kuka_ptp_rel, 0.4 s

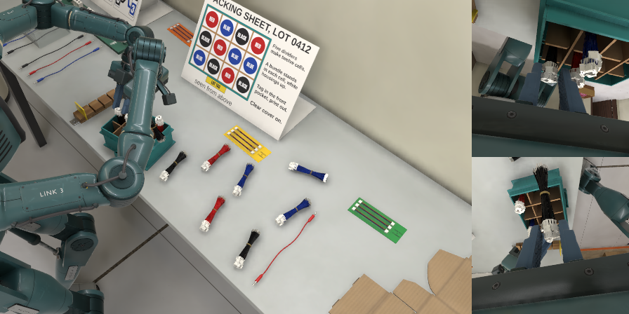R joints 77 -3 -68 74 -96 100 124, 426 113 232, -17 19 -97, -75 -66 0, 24. L joints 52 58 -62 97 105 -96 -103, 360 249 114, -44 -38 -81, 66 -75 0, 24. Torso joints 414. Base. Camera 432 -788 1132, 16 60 -78, 97 -25 0

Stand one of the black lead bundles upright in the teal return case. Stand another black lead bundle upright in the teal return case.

R: GRIP(13.8)
L: GRIP(38.8)
